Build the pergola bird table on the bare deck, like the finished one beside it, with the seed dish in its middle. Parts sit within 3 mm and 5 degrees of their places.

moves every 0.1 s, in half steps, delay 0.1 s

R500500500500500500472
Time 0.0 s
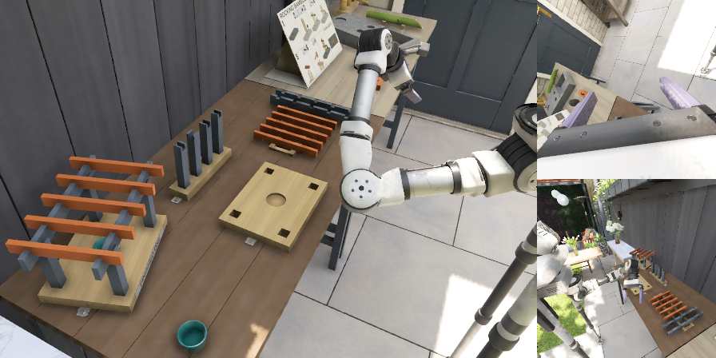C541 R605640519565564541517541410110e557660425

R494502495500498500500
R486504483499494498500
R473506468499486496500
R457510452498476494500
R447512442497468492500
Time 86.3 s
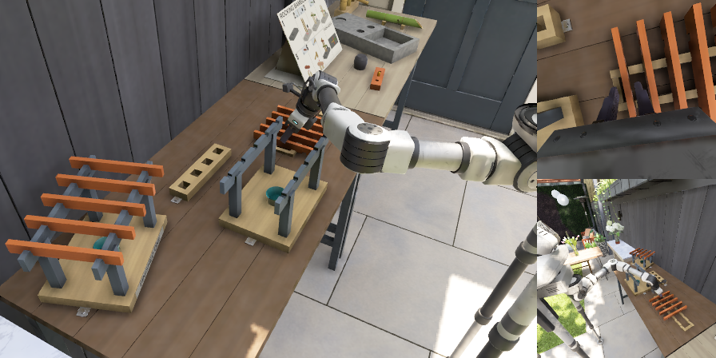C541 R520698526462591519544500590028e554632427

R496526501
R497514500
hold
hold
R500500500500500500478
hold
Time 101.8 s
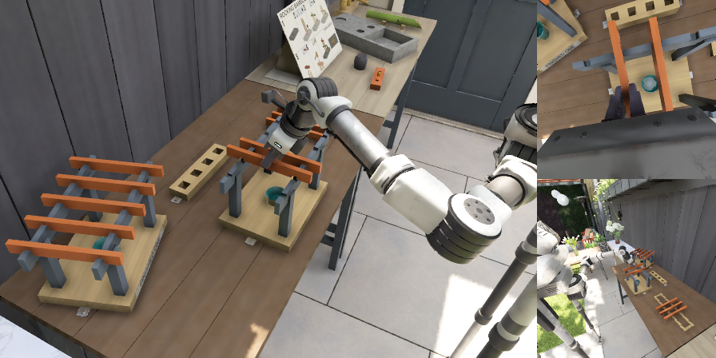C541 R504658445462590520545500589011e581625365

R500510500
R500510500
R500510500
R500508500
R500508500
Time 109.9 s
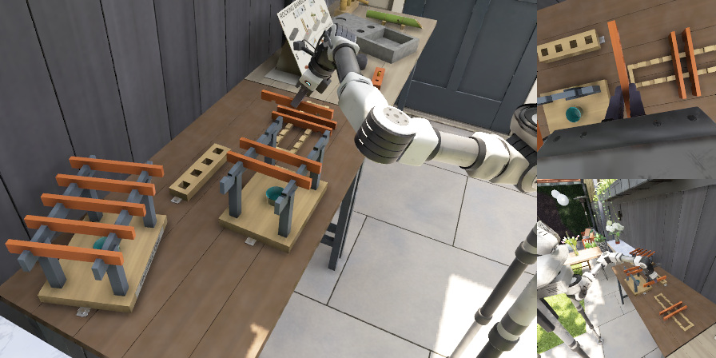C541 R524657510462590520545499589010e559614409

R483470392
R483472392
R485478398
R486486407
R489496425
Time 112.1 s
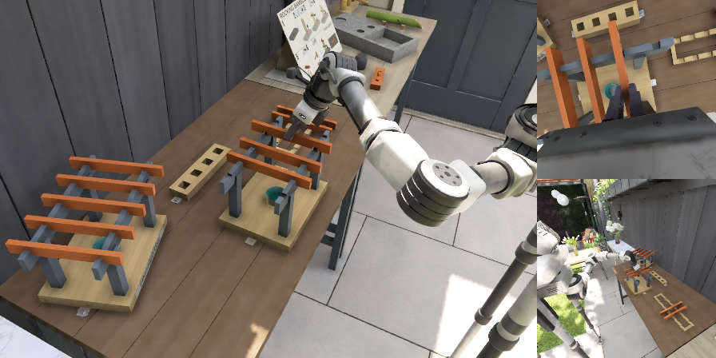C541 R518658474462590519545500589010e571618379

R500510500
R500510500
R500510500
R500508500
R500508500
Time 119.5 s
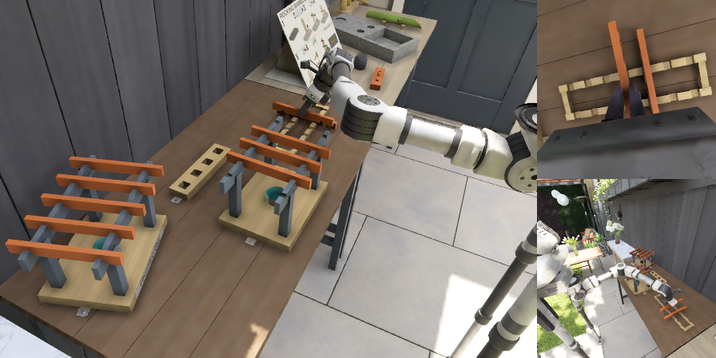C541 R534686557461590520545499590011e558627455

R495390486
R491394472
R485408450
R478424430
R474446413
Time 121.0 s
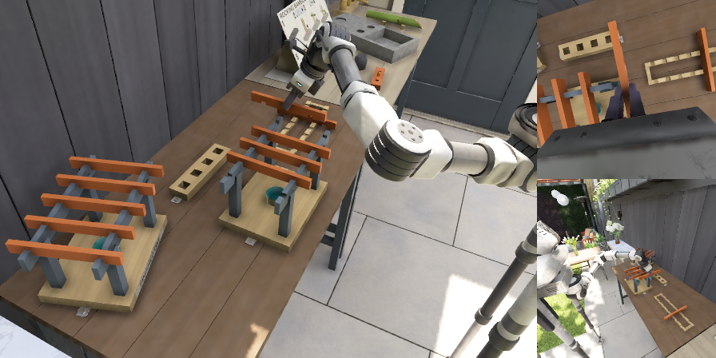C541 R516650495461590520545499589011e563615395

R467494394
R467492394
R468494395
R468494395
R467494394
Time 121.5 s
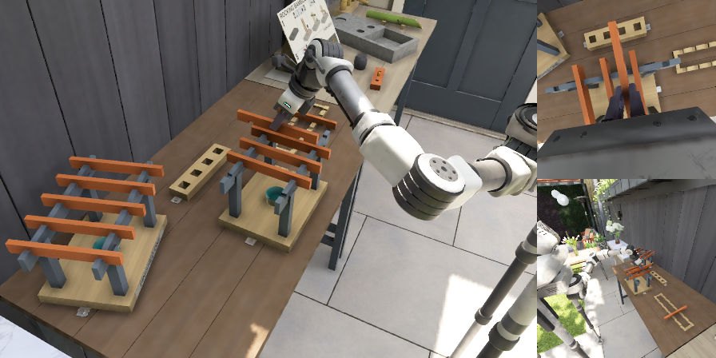C541 R507649467461590520545499589011e573618376

R467494394
R468496395e536522453
R471500403
R474506413
R480512433
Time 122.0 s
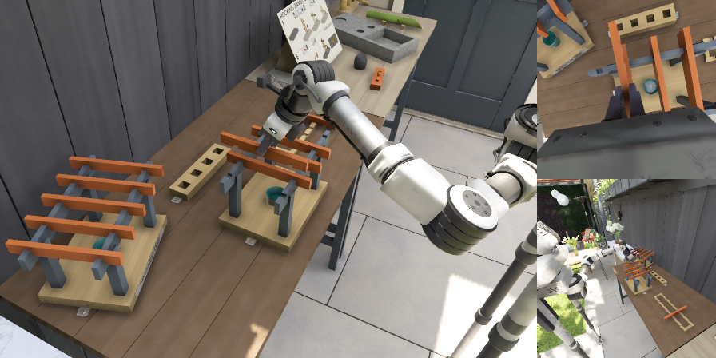C541 R499648440461590521545499589011e582623364

R486518451
R492526471
R495530486
R499526496
R500516500
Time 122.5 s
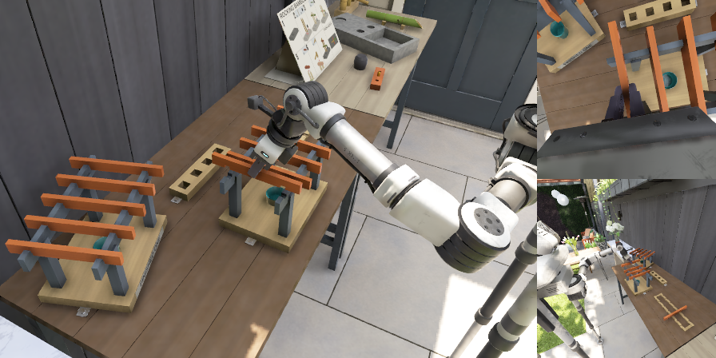C541 R496654431461590520545499589011e584627361

R500508500
hold
hold
hold
R501502502
R502508499
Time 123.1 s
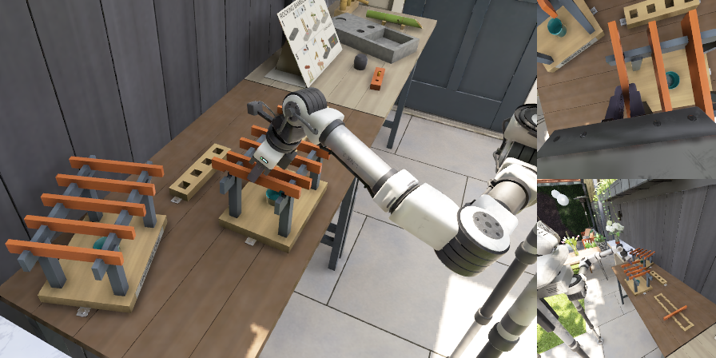C541 R497656431461590520545499589011e584628361

R502510499
R500510500
R500508500
R500510500
R500510500
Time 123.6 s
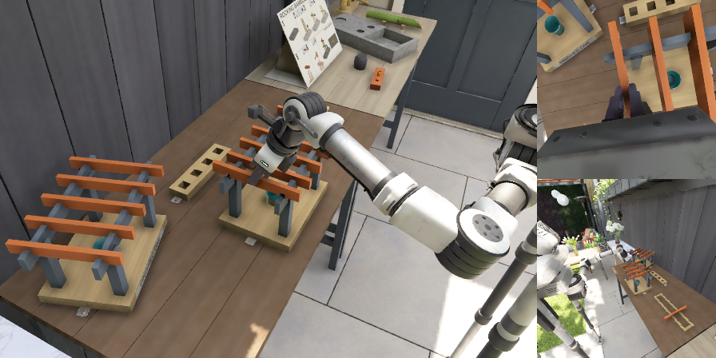C541 R497658431461590520545499589011e585629361

R500510500
R500508500
R500508500
R500510500
R500510500
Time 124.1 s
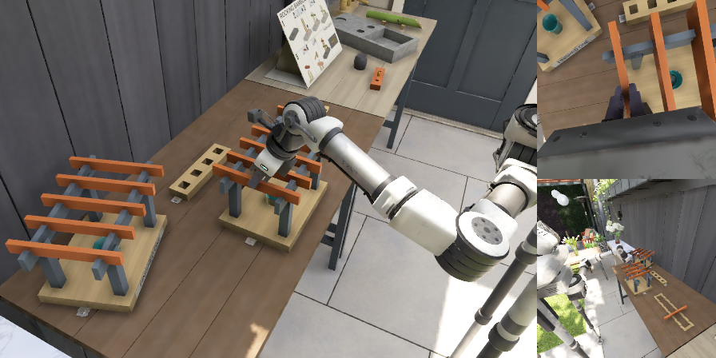C541 R497661431461590520545499589011e585630360

R500508500
hold
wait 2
R500500500501500502517
hold
hold
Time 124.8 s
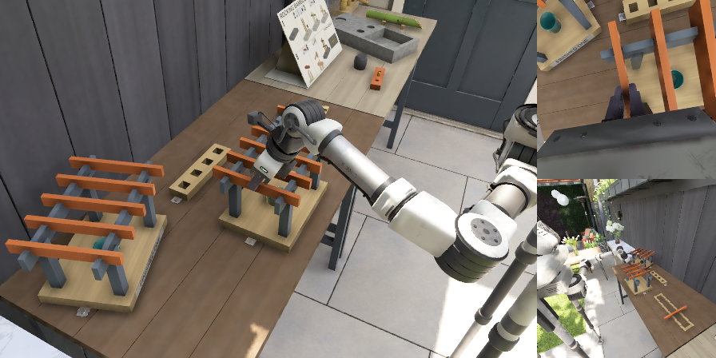C541 R497662431461590520545499590011e585631360

hold
hold
hold
hold
hold
R505482497
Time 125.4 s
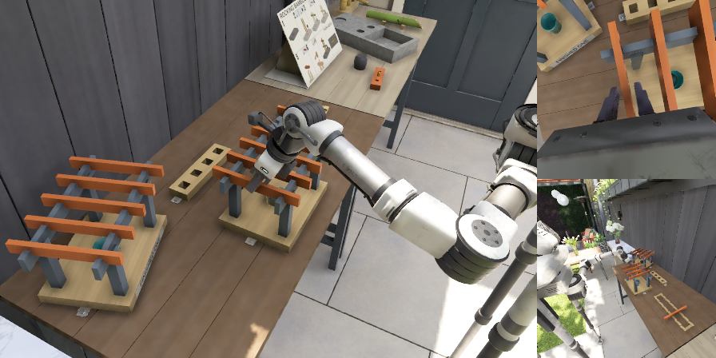C541 R497662431460589521545499589028e585631360

R511464495
R513454494
R510454498
R511442509
R517434527499500498503
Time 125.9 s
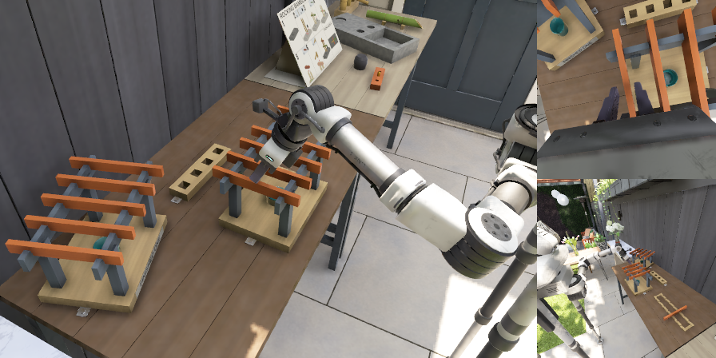C541 R500650430460589521545499589028e586625360

R525444553
R529466577
R532494595
R533514604
R534528605
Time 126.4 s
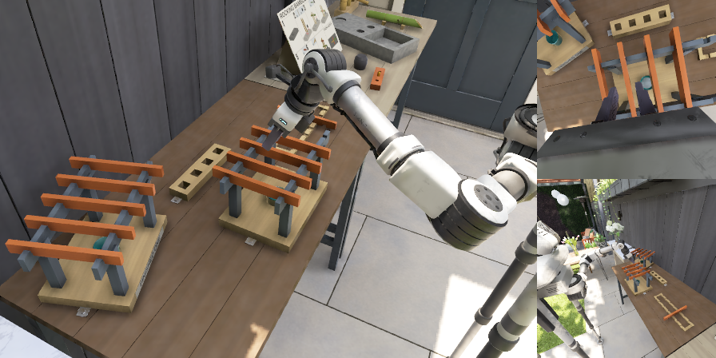C541 R507644451461590520545500590031e580617368

R533534604
R530534603e458504551
R532534605
R533536604
R533536604
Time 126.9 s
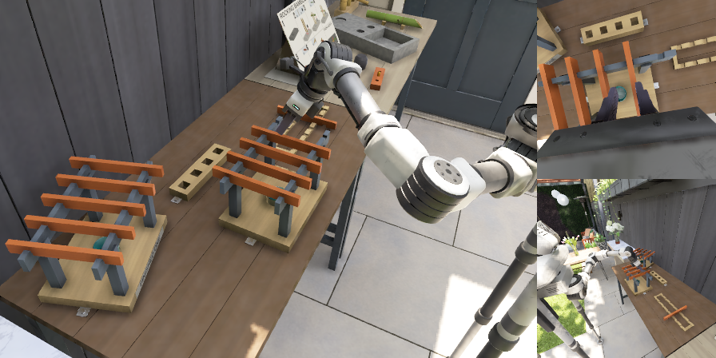C541 R516653478461590520544500590031e569617383

R532534605
R532534605
R532534602
R532534602
R533534604
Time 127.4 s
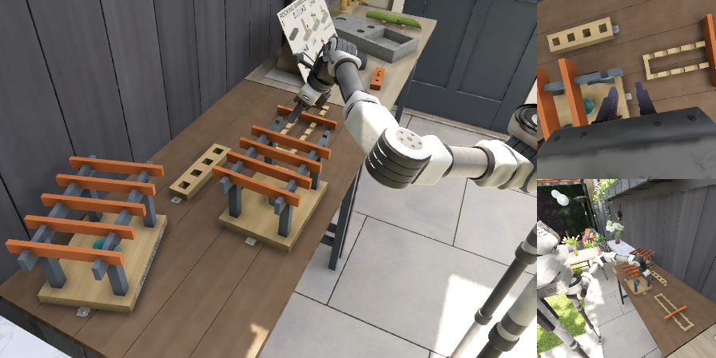C541 R524662505461590520544500590031e560616405

R533534604
R533534604
R530534603
R530536603
R533536604
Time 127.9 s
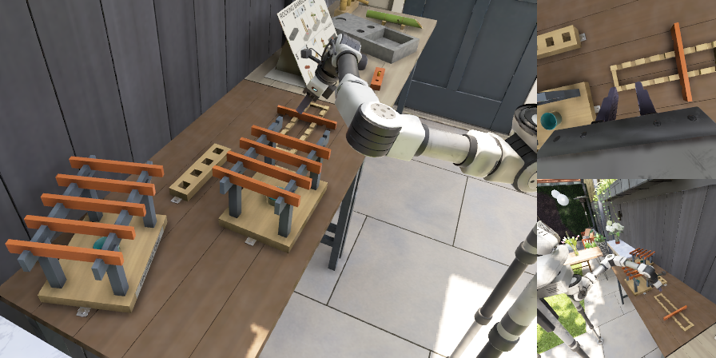C541 R532671533461590519544500590031e556619431

R533534604
R532536602
R527540595
R525540588
R518538568
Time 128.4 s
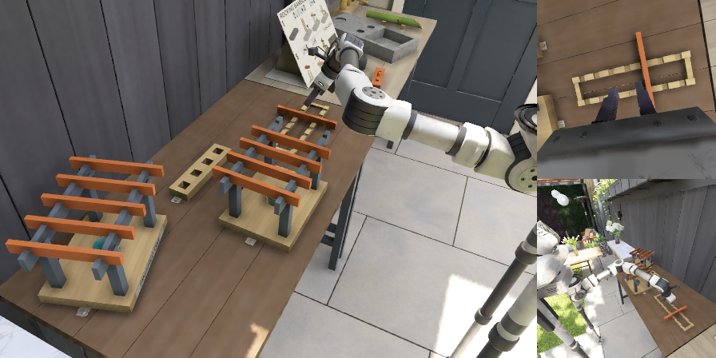C541 R540681558461590519544500590031e559625457

R512536548
R502534528501500502500
R497534517
R496526508
R498516504
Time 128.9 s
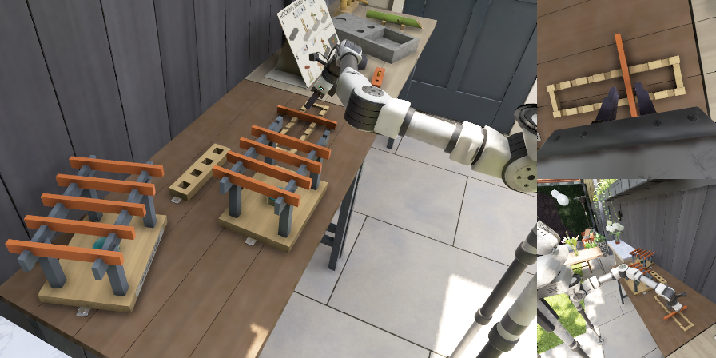C541 R541690566461590520544500590031e562630465

R500508500
R500504500
hold
hold
R498512501
R496526501
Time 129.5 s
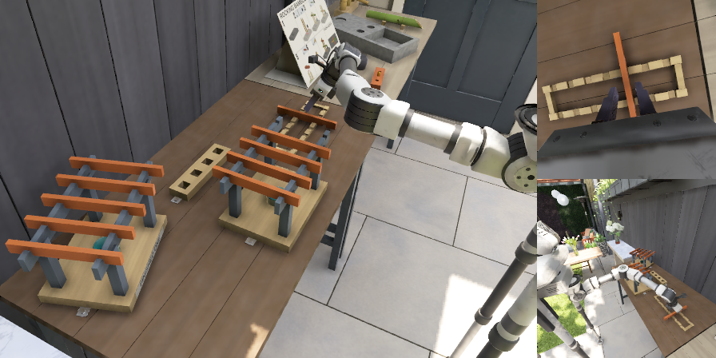C541 R541691566461590520544499590031e562631465

R494538502
R492540503
R494536502
R496526501
R497514500
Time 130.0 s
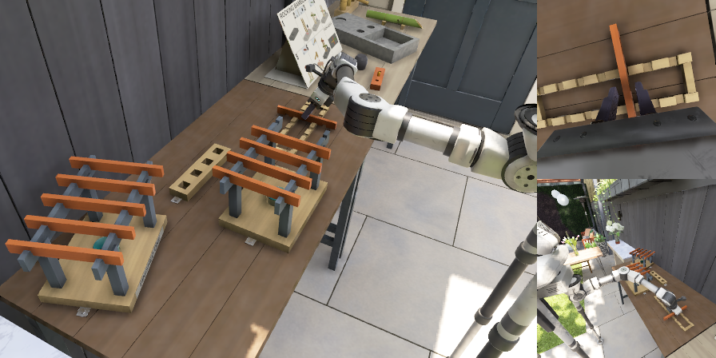C541 R540700567461590520544499590031e562636466

hold
R500500500
R500500500500500500476
hold
hold
hold
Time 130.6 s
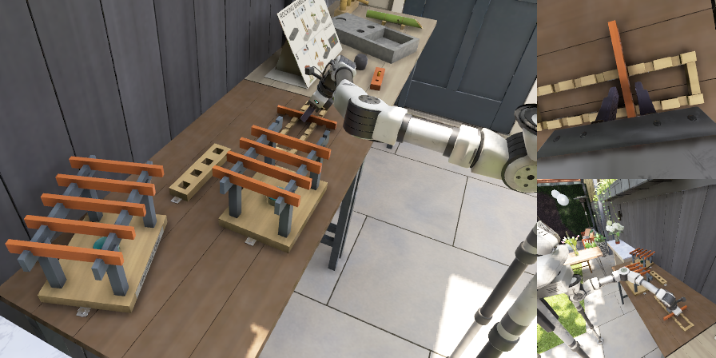C541 R539701567461590520544499590022e562637466

hold
hold
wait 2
R500480500
R498460497
R495444479
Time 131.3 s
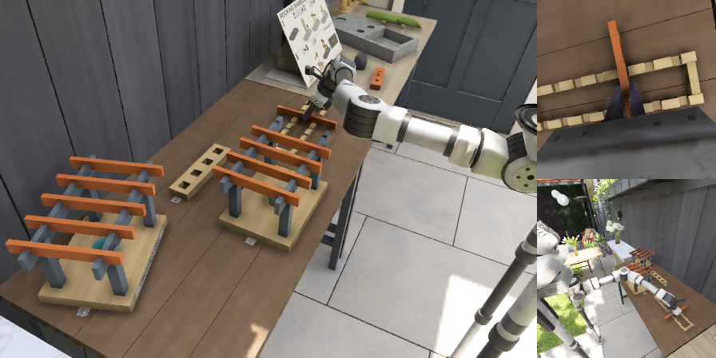C541 R539699567461590520544499590011e562635465

R493438459
R489436435
R486436420
R483440409
R484442407
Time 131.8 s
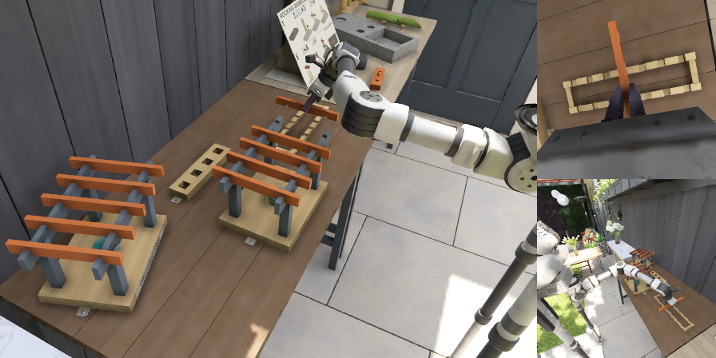C541 R537683552460590520544499590011e557625447

R484444407
R483446405
R483448405
R483446405
R483446405e511482407
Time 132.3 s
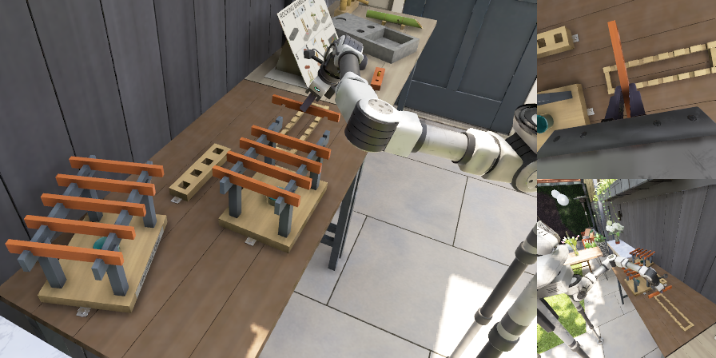C541 R532668527460590520544499590011e556617422

R483446405
R483448405
R484450407500500500500
R484458411
R484466418
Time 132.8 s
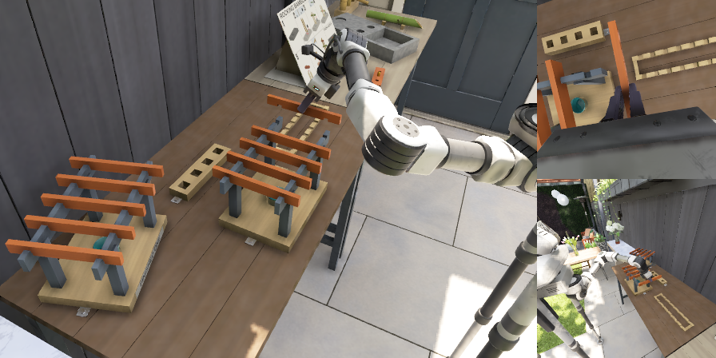C541 R528655502460589521545499589011e562613399

R487480436
R492496454
R496514473
R498524487
R499522496
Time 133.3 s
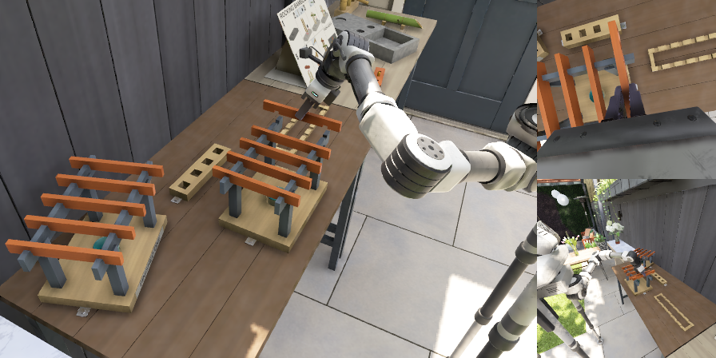C541 R526653489460590520545499589011e566614389

R500514500
R500508503
hold
R500502500
hold
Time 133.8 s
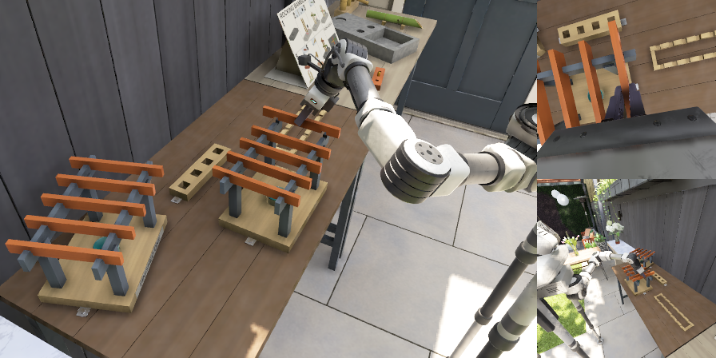C541 R526656489461590520545499590011e566615389

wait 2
R500502500
R499506498
R499510498
R499510498
R502510499
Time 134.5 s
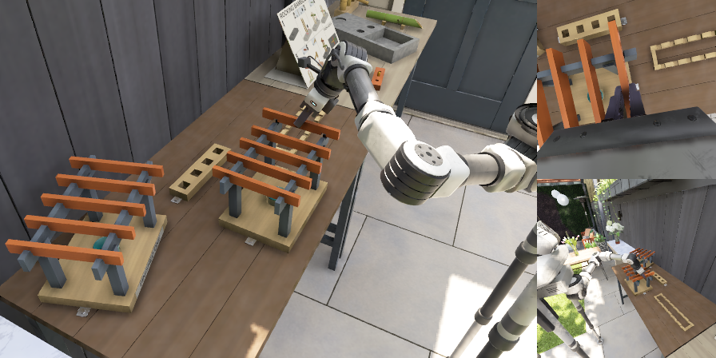C541 R525658489460590520545499590011e566616389

R502510499
R500510500
R500510500
R501510502
R500510500
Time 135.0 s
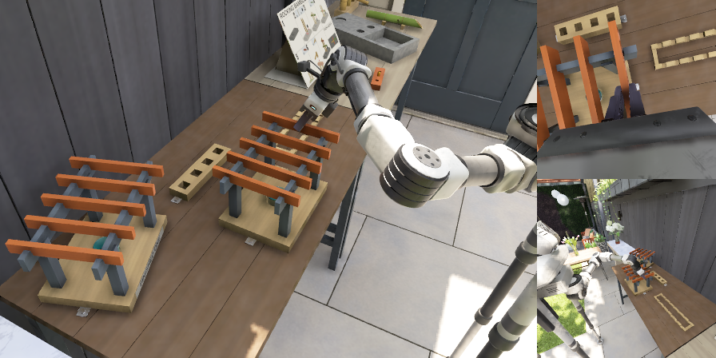C541 R526660489460590520544499590011e566617388

R500510500
R500508500
R500506500
hold
hold
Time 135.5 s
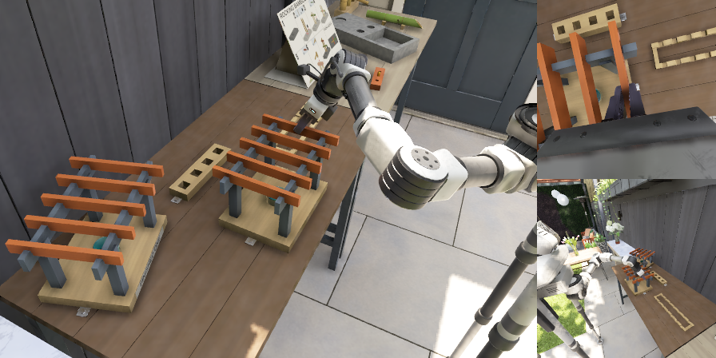C541 R526662489461590520544499590011e565618388

R500502500500500500517
R500500500
hold
hold
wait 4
R508482497
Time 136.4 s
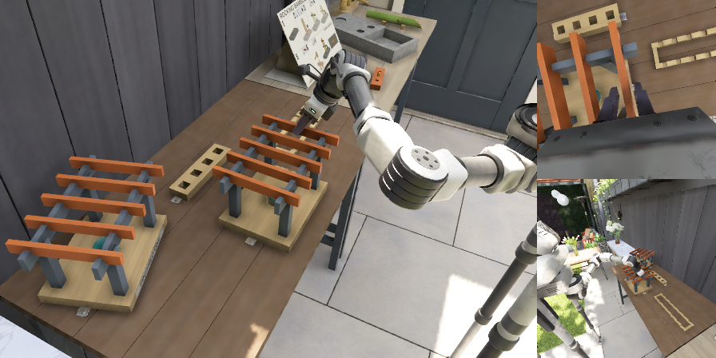C541 R526662489461590520544499590028e565618388

R514464492500500500540
R529444485501500502540
R543432477500500500540
R555422471500500500540
R559422469500500500540
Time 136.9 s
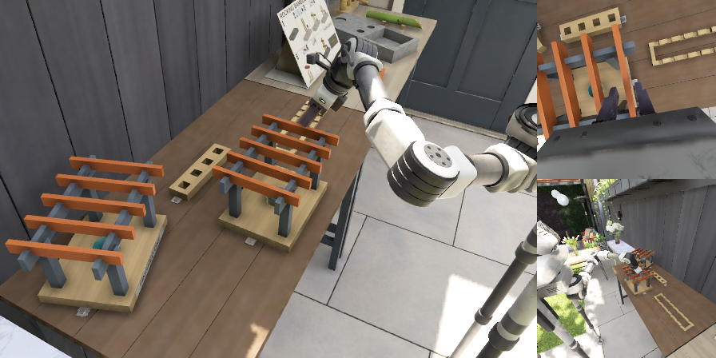C541 R533650485460589520545499589043e570611384

R555430471500500500540
R548440474499500498540
R533456482499500498530e514486488
R522472490
R511488495
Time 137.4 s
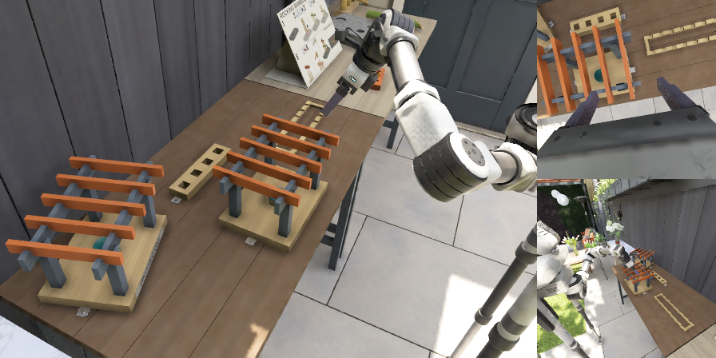C541 R545634479460589521545499589109e575605379

R503496498
hold
hold
hold
hold
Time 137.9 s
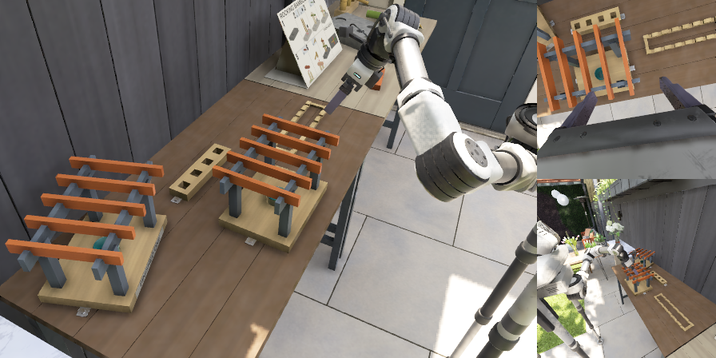C541 R546633478460590520545499589109e576605379

hold
hold
hold
hold
hold
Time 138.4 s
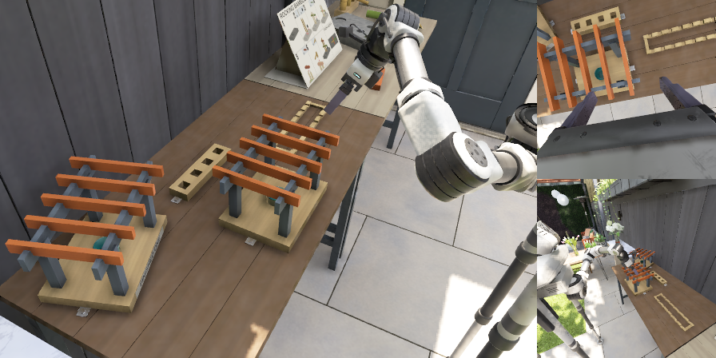C541 R546633478460590520545500589109e576605379

done
